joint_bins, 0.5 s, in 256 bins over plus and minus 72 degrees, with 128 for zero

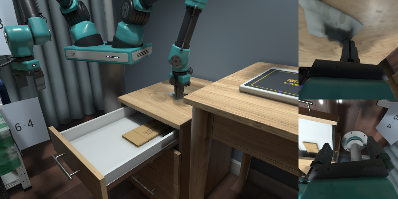R joints -24 60 107 -42 28 64, 585 20 751, 0 0 -100, 0 -100 0, 94. L joints 57 46 130 39 -16 56, 183 518 630, 0 0 -100, 45 89 0, 2. Camera 1087 784 1011, -83 -39 -40, -42 91 -3

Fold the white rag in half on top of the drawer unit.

128 128 128 128 128 128 255 128 130 127 126 127 130 38
